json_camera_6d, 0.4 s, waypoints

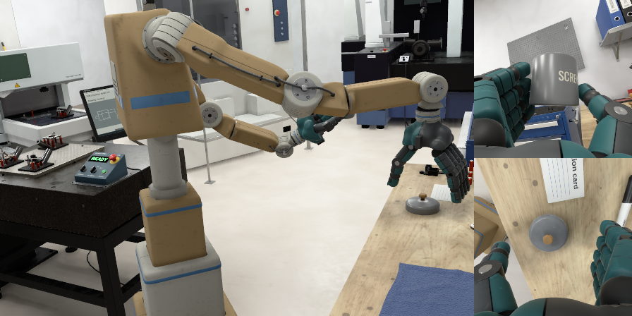R 516 70 1330, 10 95 31, 79 11 -60, 155, tips 0 -92 180, 43 89 184, 14 89 184, -14 89 184, -43 89 184. L 382 -179 1796, 75 -50 -44, -18 50 -85, 78, tips 0 56 180, 43 -48 184, 14 -48 184, -14 -48 184, -43 -48 184. Camera 583, -8 -95 -30
{"right": {"position": [0.516, 0.070, 1.330], "rotation": [0.606, -0.299, 0.737, 0.790, 0.114, -0.603], "gripper": 0.155, "thumb": [0.000, -0.092, 0.180], "index": [0.043, 0.089, 0.184], "middle": [0.014, 0.089, 0.184], "ring": [-0.014, 0.089, 0.184], "little": [-0.043, 0.089, 0.184]}, "left": {"position": [0.382, -0.179, 1.796], "rotation": [-0.642, -0.712, -0.283, -0.176, 0.497, -0.850], "gripper": 0.078, "thumb": [0.000, 0.056, 0.180], "index": [0.043, -0.048, 0.184], "middle": [0.014, -0.048, 0.184], "ring": [-0.014, -0.048, 0.184], "little": [-0.043, -0.048, 0.184]}}

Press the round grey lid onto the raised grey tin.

{"right": {"position": [0.515, 0.077, 1.337], "rotation": [0.609, -0.298, 0.735, 0.786, 0.107, -0.608], "gripper": 0.143, "thumb": [0.000, -0.083, 0.180], "index": [0.043, 0.081, 0.184], "middle": [0.014, 0.081, 0.184], "ring": [-0.014, 0.081, 0.184], "little": [-0.043, 0.081, 0.184]}, "left": {"position": [0.382, -0.180, 1.795], "rotation": [-0.643, -0.712, -0.282, -0.176, 0.496, -0.851], "gripper": 0.062, "thumb": [0.000, 0.034, 0.178], "index": [0.043, -0.038, 0.183], "middle": [0.014, -0.038, 0.183], "ring": [-0.014, -0.037, 0.182], "little": [-0.043, -0.037, 0.182]}}
